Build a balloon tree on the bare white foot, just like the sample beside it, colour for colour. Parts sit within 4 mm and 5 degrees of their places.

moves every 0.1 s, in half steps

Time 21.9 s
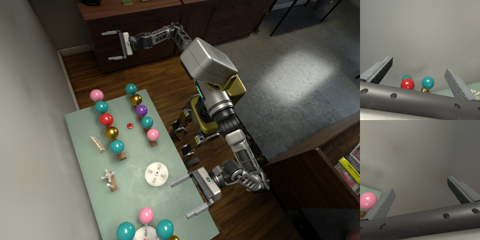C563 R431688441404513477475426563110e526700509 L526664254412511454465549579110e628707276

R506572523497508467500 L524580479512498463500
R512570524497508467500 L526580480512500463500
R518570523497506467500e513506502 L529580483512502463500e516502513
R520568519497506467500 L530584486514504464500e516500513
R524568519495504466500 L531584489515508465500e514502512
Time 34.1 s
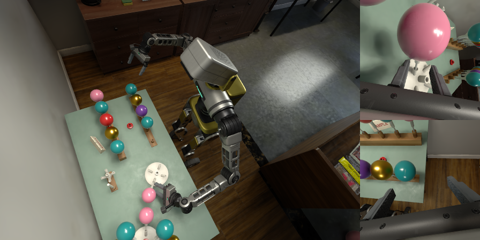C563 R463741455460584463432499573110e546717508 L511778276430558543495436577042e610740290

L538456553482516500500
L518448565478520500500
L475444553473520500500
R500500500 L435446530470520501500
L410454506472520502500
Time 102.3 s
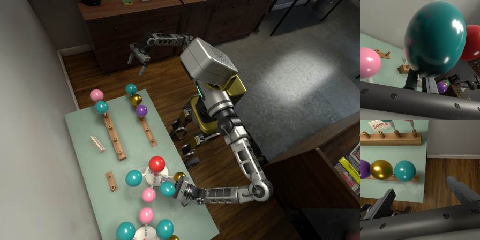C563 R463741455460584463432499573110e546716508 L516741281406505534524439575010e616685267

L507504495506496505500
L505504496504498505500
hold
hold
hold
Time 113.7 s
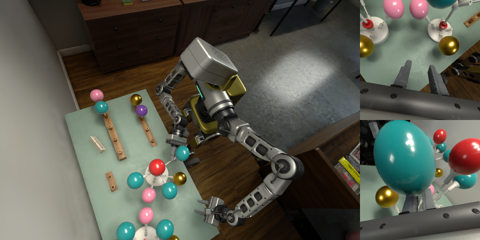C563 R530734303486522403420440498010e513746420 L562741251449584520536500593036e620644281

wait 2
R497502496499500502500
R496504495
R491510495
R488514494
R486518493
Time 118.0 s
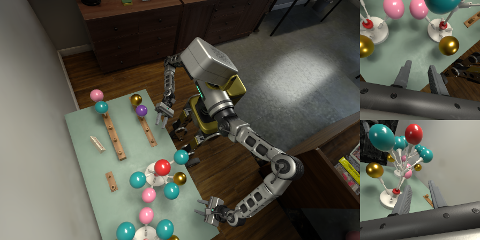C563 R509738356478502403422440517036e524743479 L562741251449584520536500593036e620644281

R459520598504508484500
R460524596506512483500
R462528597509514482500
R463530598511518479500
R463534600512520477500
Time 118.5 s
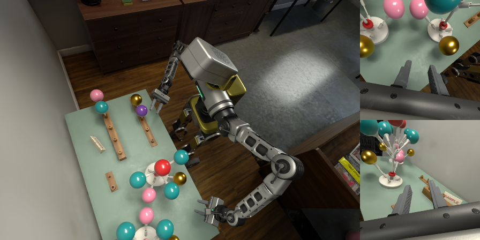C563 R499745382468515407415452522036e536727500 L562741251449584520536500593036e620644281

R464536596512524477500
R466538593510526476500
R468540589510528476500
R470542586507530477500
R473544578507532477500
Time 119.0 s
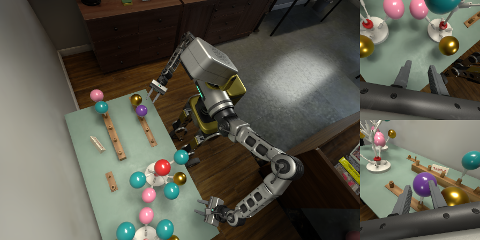C563 R491755406452531418413469539036e551714509 L562741251449584520536500593036e620644281

R474544572505532478500
R475546566505532478500
R477548558503532477500
R477548545502530479500
R475550532499530479500e502522492
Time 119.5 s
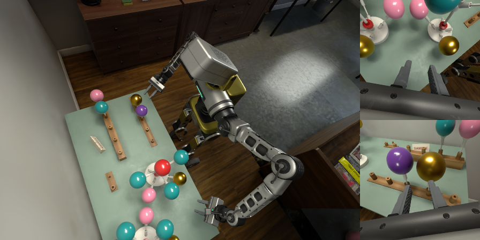C563 R485767420439544434422484561036e559713509 L562741251449584520536500593036e620644281

R473548513499532479500
R471546496497532480500
R466544483497528480500
R463540476497524483500
R475524483498514490500
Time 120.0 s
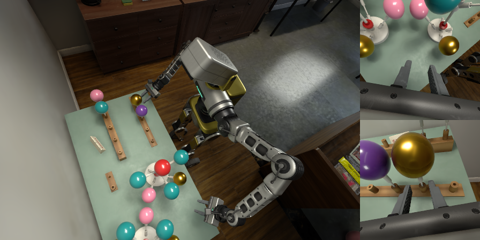C563 R476779418432553449439498579036e553726503 L562741251449584520536500593036e620644282

R492508494
hold
R502500501500500500500
hold
R497500496
R484510487
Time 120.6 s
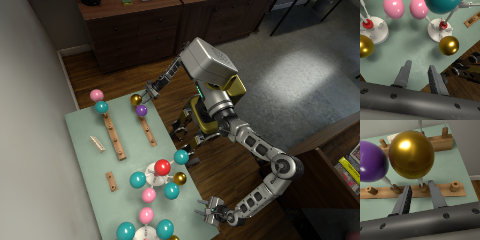C563 R476779417432554450440499580036e553728502 L562741251449584520536500593036e620644281

R471522478
R465526476
R471522478
R479516485
R486512488
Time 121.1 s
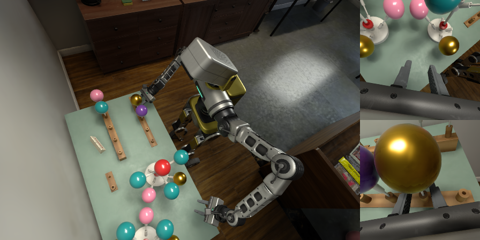C563 R469785412432553450440499580036e546735496 L562741251449584520536500593036e620644281

hold
R498502499
hold
hold
R500500500500500500464
hold
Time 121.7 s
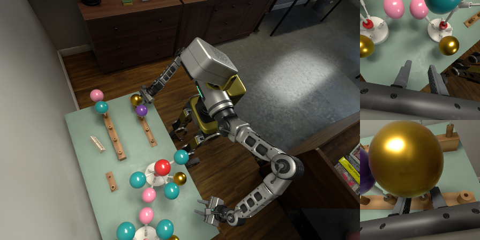C563 R468785411432554450440499580022e545735495 L562741251449584520536500593036e620644281

hold
hold
hold
hold
hold
R500484500
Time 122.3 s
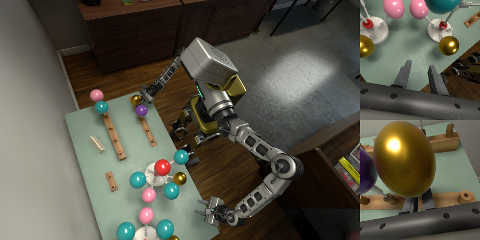C563 R468785411432554450440499580010e545735495 L562741251449584520536500593036e620644281

R500468500
R500458500
R500454500
R496448494
R493442487503500499500e461474511
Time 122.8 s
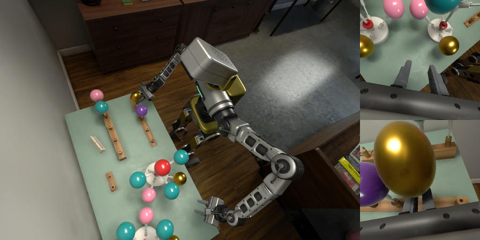C563 R468774411432554450440499580010e542731499 L562741251449584520536500593036e620644281

R489434474504498497500e443478502
R483432462507496495500e436492490
R482430448508496493500e430512466
R482426435506496492500e426526447
R485430425506498492500e424538425
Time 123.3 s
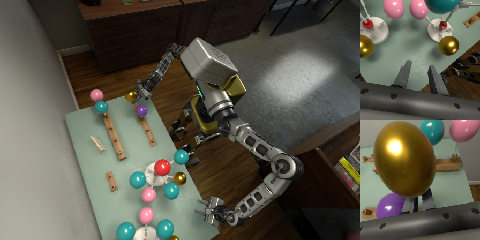C563 R463756399436560451438497578010e525731493 L562741251449584519536500593036e620644281

R487434419505498491500
R490440414505498491500
R494444410503498490500
R497450404502498487500
R501458402500500487500
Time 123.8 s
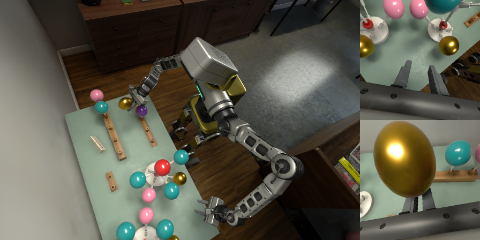C563 R461740376443567452436501577010e505738464 L562741251449584519536500593036e620644281

R504468399497500487500
R508476396496500487500
R511486395494500486500
R514496393492500485500
R518508395489500483500
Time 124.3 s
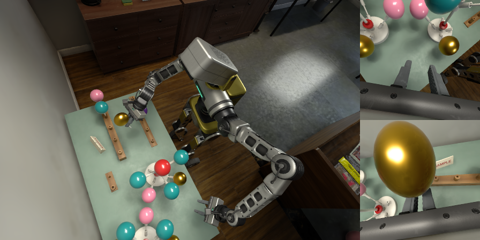C563 R464735348453572450437512577010e498737434 L562741251449584519536500593036e620644281

R521520396487498482500
R526534401485498481500
R529546405484496483500
R531560413482496482500
R531568422480496481500e532518473
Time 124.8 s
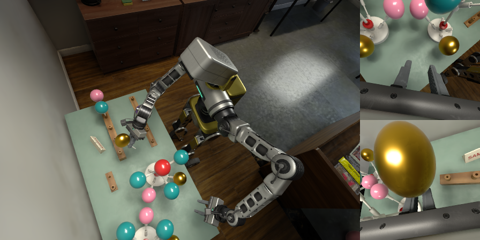C563 R471745321466572440439532572010e505738417 L562741251449584519536500593036e620644281

R532578433480496481500
R532584442480494481500
R533588454480494481500
R529584465480494483500
R526574475482494486500
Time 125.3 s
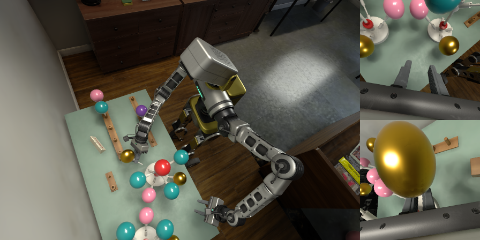C563 R480766306482565426442554562010e514744413 L562741251449584520536500593036e620644282

R523562485486494488500
R523550489490496493500
R524538492494498495500
R515520497
hold
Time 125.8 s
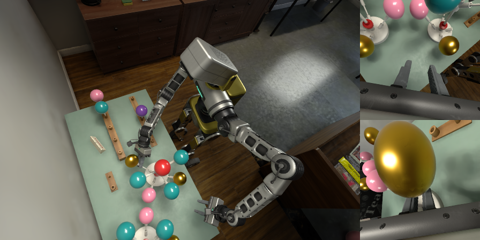C563 R486777303489560421444562555010e519747414 L562741251449584520536500593036e620644281

R500502500
hold
hold
R503502499
R508504497
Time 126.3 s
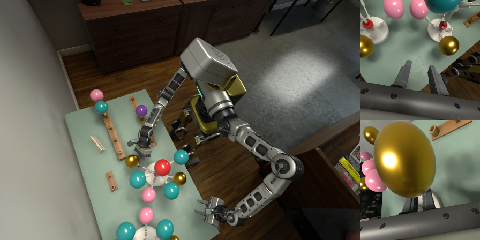C563 R486778303489560421444562555010e519747414 L562741251449584520536500593036e620644281

R513510497
R513514496
R514518494
R516520495
R513518497497500496500
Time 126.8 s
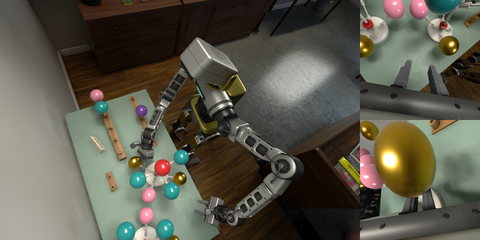C563 R490782302489560421445562555010e521748413 L562741251449584520536500593036e620644281

R508514497496500494500
R503508499
hold
hold
R500500500501500498526
hold
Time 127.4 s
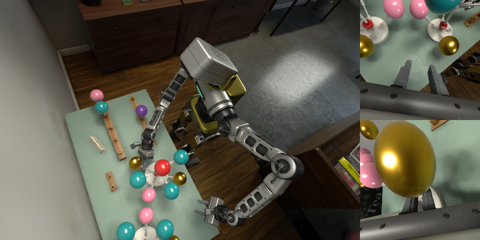C563 R491784301491559420446565554018e522748413 L562741251449584520536500593036e620644281

hold
hold
hold
hold
R503486520
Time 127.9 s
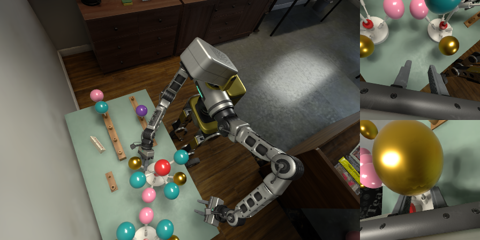C563 R491784301491559420447565554036e522748413 L562741251449584520536500593036e620644281

R506470541
R506462559500502504500
R508458564501504507500
R508456576501506507500
R507452587500508509500
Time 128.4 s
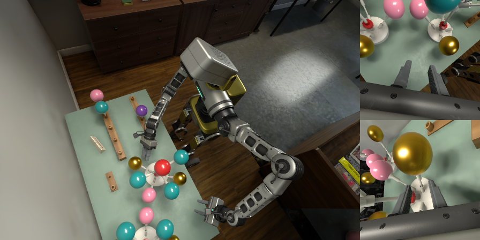C563 R492773317486559421445562556036e524753427 L562741251449584520536500593036e620644281

R503452596501508512500
R501452599503508513500e509506583
R496454601504508513500
R490458603504508513500
R485462605507508513500
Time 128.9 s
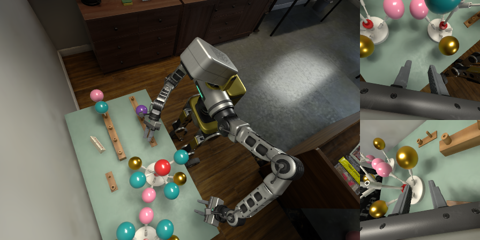C563 R492761343473558423443555562036e528755450 L562741251449584520536500593036e620644281

R478464605508508515500
R469468605508508515500
R462472606510510516500
R452480603511510517500
R441486598511510517500
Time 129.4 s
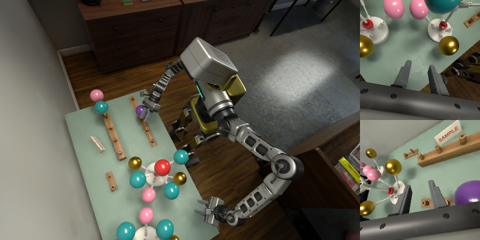C563 R483753372459560431442541570036e528748473 L562741251449584520536500593036e620644281

R429494592513510518500
R417502583512510520500
R408512570512510520500
R400520555515512519500
R395530539515512519500
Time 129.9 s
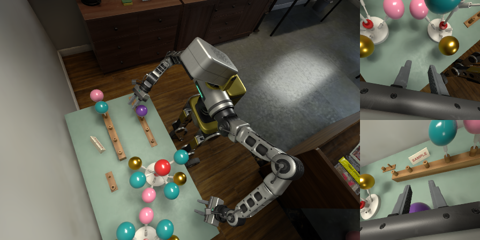C563 R461754392443559443443522579036e525738486 L562741251449584520536500593036e620644281

R392536521515510519500
R394540505513510518500
R398544493513510518500
R412544482512510515500
R430538475512508513500
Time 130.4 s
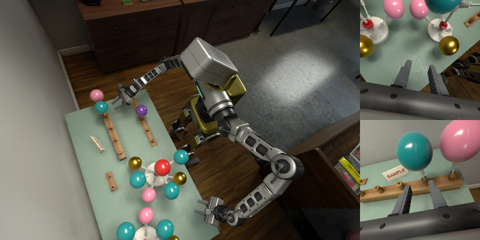C563 R434765393429555456449503586036e518743474 L562741251449584519536500593036e620644281

R460524482
hold
hold
R501500498
R497502496
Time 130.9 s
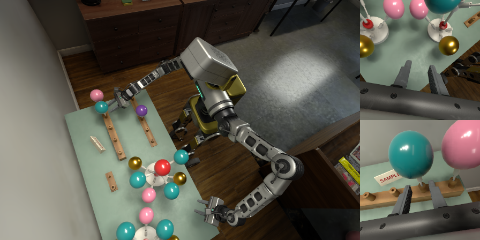C563 R428768391426554459450499587036e516744469 L562741251449584520536500593036e620644281

R482510486
R469520477e480500469
R464526477e479500467
R469524482e481500470
R478516486e487500478
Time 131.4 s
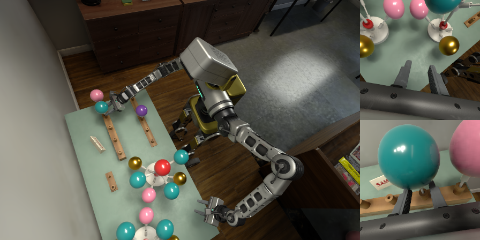C563 R421773387426554459450499587036e512744462 L562741251449584520536500593036e620644281

R484510492e492500485
R491506495e496500491
Re499500497
R500500500500502500500
hold
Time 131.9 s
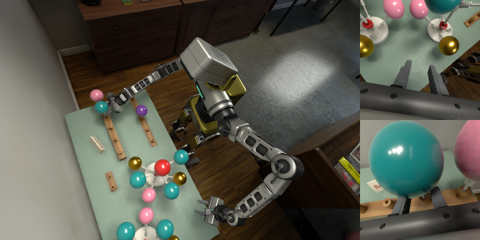C563 R419774386426554459451499587036e510744459 L562741251449584520536500593036e620644281

hold
R502500501500500500464
hold
hold
hold
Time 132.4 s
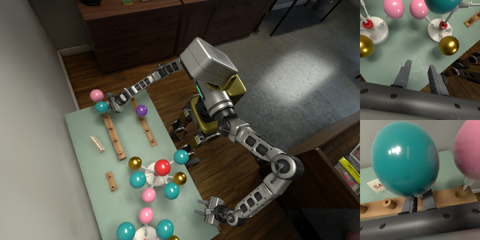C563 R419774386426554459451499587011e511745459 L562741251449584520536500593036e620644281

hold
hold
R500486500
R500468500
R500456500
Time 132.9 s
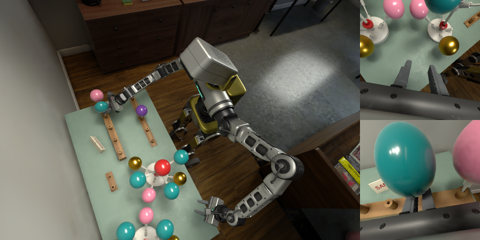C563 R419771386426554459451499587010e510744460 L562741251449584520536500593036e620644281

R501454498
R505450489496498500500
R515448479492494498500
R529450465490492497500e491492504
R542454449488490496500
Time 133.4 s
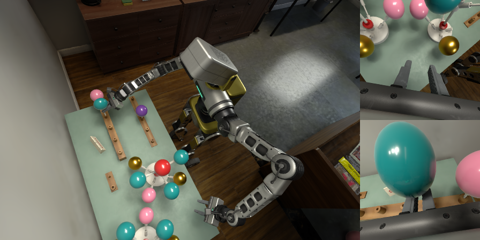C563 R423758381428553454448503585010e508742461 L562741251449584520536500593036e620644281

R556456434486488497500
R567458426484488496500
R572462425482488495500
R572462425480486494500
R574464425480484494500
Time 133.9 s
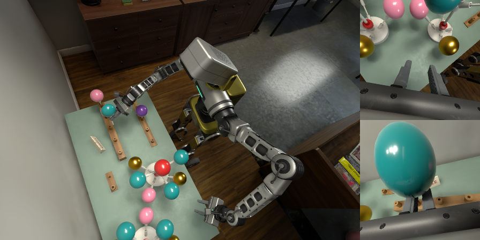C563 R440747363436547439439518577010e510745455 L562741251449584520536500593036e620644281

R576466426480484494500
R580468426480486494500
R579468428480486494500
R581468429480484494500e518514464
R583470430480484494500e520514465
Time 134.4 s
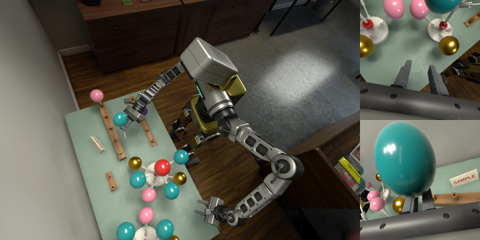C563 R461738343448537423431534564010e515750445 L562741251449584520536500593036e620644281

R584470433480486494500e524516461
R586472434480486494500
R587474435482486495500
R586476436482486495500
R582480441484486496500
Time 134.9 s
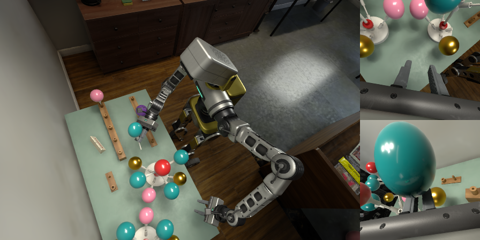C563 R484731325460525412426547547010e523754433 L562741251449584520536500593036e620644282

R576488444486488497500
R565496452486490497500
R552506459488492496500
R537516467
R524524474496496498500
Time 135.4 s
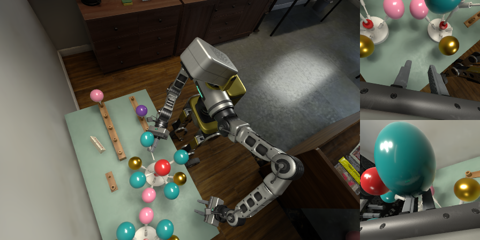C563 R500731313468517407424554536010e533756426 L562741251449584520536500593036e620644282

R512516486
R503508495
hold
hold
R501502498
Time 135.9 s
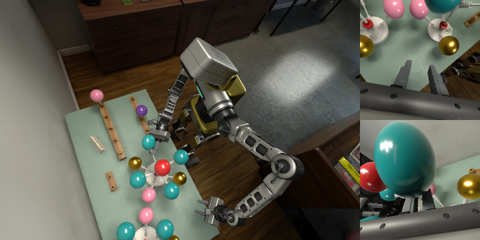C563 R502733311469516406423555534010e534756426 L562741251449584520536500593036e620644282

R503506495
R506512492e500498500
R507514490e496498500
R506518488e496498500
R506522488e498500499
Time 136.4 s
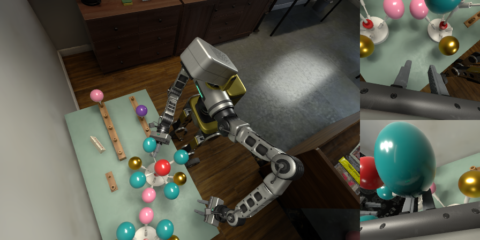C563 R503737308469516406423555534010e534756425 L562741251449584520536500593036e620644281

R506518492498500499500e501502503
R504514497494502499500e503502508
R499512506490502497500e505504516
R498510513487502495500e507506522
R496506512488502494500e506506519
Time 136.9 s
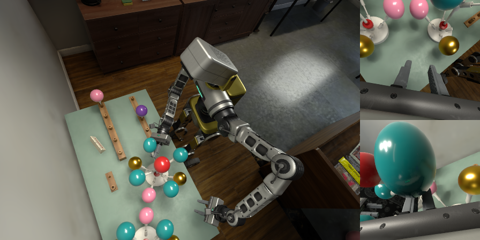C563 R504740309468509406425559530010e535757428 L562741251449584520536500593036e620644281

R497504510491502495500e504502513
Re503502508
R501502503
hold
hold
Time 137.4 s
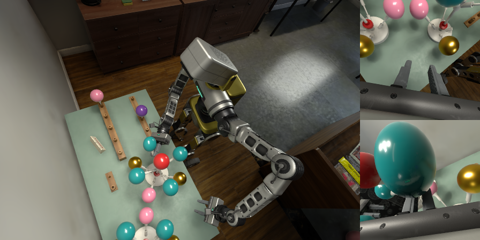C563 R503740310468507406427561529010e535757430 L562741251449584520536500593036e620644281

hold
hold
R500500500500500500526
hold
hold
hold
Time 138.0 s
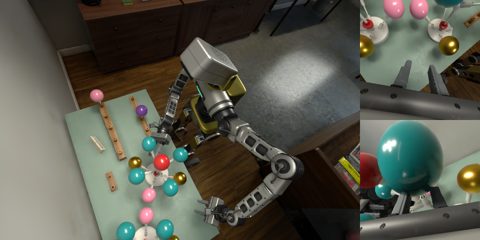C563 R503740310468507406427561529036e535757430 L562741251449584520536500593036e620644281

hold
hold
hold
hold
hold
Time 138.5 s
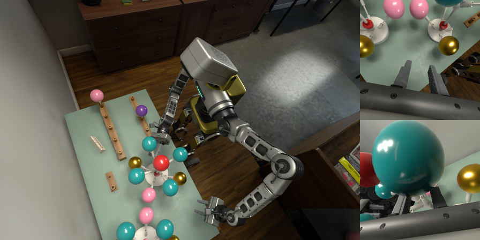C563 R503740310468507406427561529036e535757430 L562741251449584520536500593036e620644281

hold
hold
hold
hold
hold
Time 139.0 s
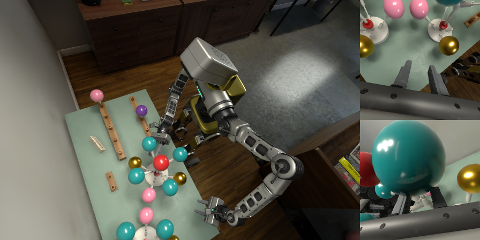C563 R503740310468507406427561529036e535757430 L562741251449584520536500593036e620644281

R507498522
R516496544
R520500562
R521504569
R523510579
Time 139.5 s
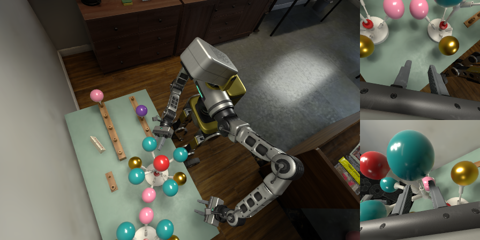C563 R507740322468507406427561530036e539759442 L562741251449584520536500593036e620644281

R523512588501498503500
R515516598503498504500
R509516601504498505500
R504518603506498505500
R496518604508498506500
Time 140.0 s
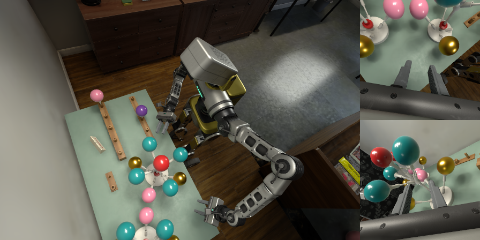C563 R511745348469509405424558530036e543753470 L562741251449584520536500593036e620644281

R488520604510498507500
R479520604510498507500
R471520602510498507500
R465518599510498507500
R457516597512498508500
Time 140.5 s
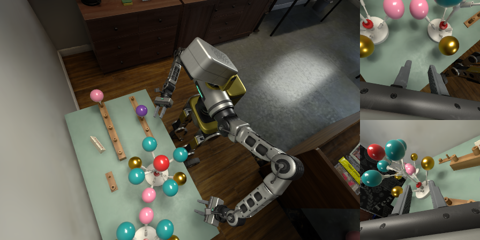C563 R505750376470516406420550534036e541733497 L562741251449584520536500593036e620644281

R450518594512498508500
R443518590512498508500
R436518586513498509500
R427518582515498510500
R421518576515498510500
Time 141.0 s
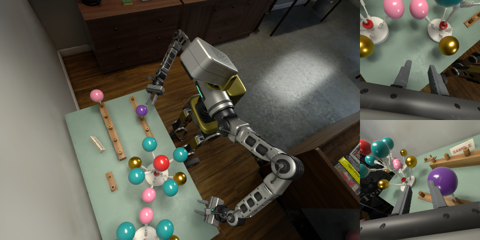C563 R490754399472525408415539537036e535710509 L562741251449584520536500593036e620644281

R417516570513498509500e470452507
R414516564515500510500
R409516555515500510500
R404514548515498510500
R400514541517498511500e467508485
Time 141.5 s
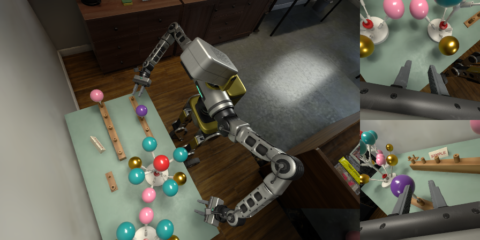C563 R467758415471535411412526539036e525701508 L562741251449584520536500593036e620644281

R399514536517498511500e470528480
R397514526518498509500e464538473
R394514518518498509500
R393512508517498511500
R393514499515498510500
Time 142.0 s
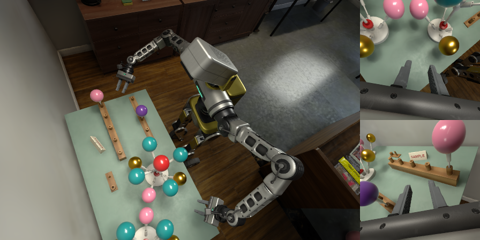C563 R439762422470546416409511540036e515710500 L562741251449584520536500593036e620644281

R395514491516500508500
R399516482516500508500
R413518472513500509500
R434520466510500507500
R464514477
